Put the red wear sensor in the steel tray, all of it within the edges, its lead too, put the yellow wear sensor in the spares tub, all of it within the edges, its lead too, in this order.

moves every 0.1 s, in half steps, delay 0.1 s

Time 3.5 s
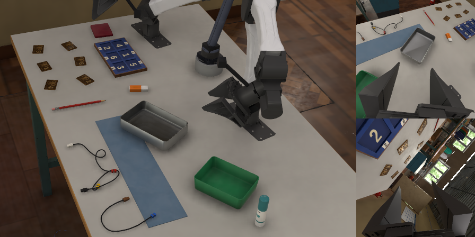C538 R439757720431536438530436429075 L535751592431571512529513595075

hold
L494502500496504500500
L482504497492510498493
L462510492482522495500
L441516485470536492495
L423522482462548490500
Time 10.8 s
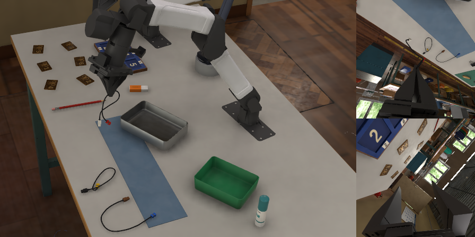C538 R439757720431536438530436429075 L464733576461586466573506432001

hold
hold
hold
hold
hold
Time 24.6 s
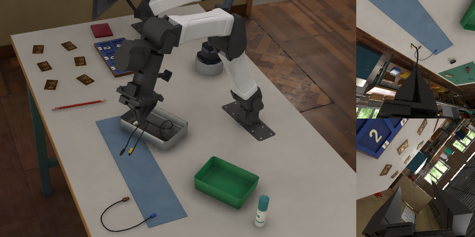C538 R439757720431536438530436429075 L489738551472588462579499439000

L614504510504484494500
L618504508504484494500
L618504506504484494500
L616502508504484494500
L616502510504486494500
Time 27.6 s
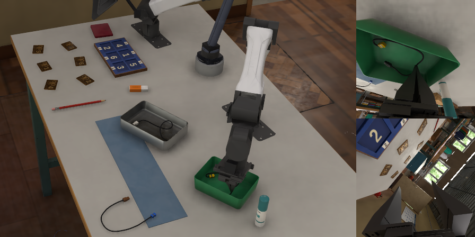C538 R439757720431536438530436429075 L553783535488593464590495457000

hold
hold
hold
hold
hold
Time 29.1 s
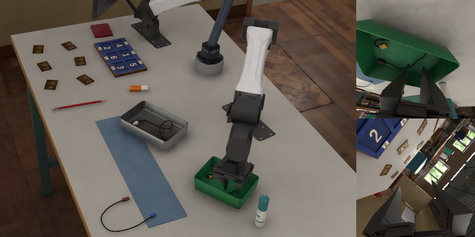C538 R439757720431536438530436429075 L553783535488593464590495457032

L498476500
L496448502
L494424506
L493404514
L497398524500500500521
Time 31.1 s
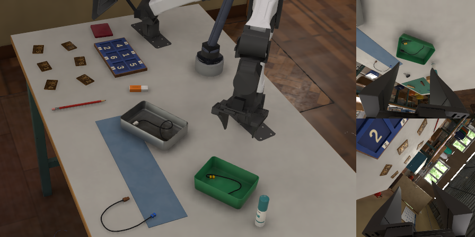C538 R439757720431536438530436429075 L555747554488592464590495456075

hold
hold
hold
hold
hold
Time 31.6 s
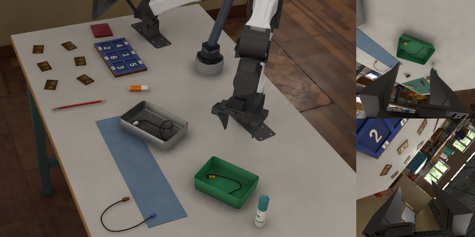C538 R439757720431536438530436429075 L555747554488592464590495456075

done
